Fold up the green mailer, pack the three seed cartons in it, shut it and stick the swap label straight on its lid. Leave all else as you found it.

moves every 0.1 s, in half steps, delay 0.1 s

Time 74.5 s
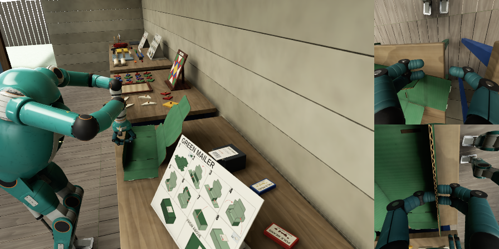C525 R415666558498598517401501487000t500492626i512508629m488508629e404602474 L396667623503597476488524596044t500531629i512470630m488470630e341616689

L516518477
L531532462500498500500
L534524476502498502500
L534508504504500500500
L551498515508500501500
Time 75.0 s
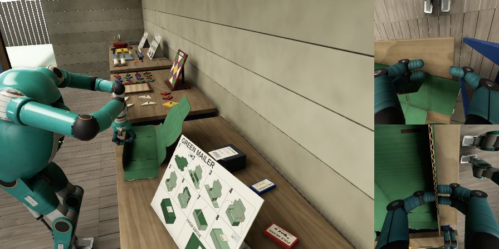C525 R415666558498598517401501487000t500492626i512508629m488508629e404602474 L401671618502597477486523596044t500531629i512470630m488470630e346621684

L574496509512500501500
L583494485514500501500
L579494459514500501500
L558500442504500500500m500499500
L534504434492500499500
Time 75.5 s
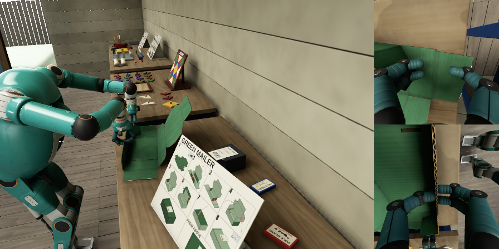C525 R416666558499598517401501488000t500492626i512508629m488508629e404602474 L420670615501599486487514598044t500531629i512470630m488470630e362621674

L512508433486500497500
L498508432482500497500i500499500
L480508433482500497500
L470508440482500497500
L478506465
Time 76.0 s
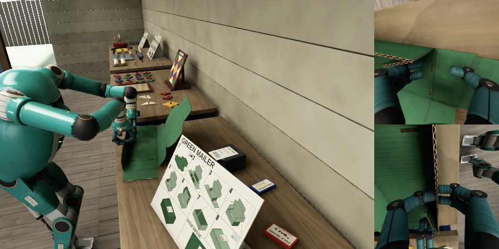C525 R416666558499598517401501488000t500492626i512508629m488508629e404602474 L420672596503596472487528595044t500531629i512470630m488469630e367627665

L493502490496500500500i500498500
Li500497501
L498502498
Li500496501
Li500495501
hold
L502500504502502500500
L522496531510502501500i500495501
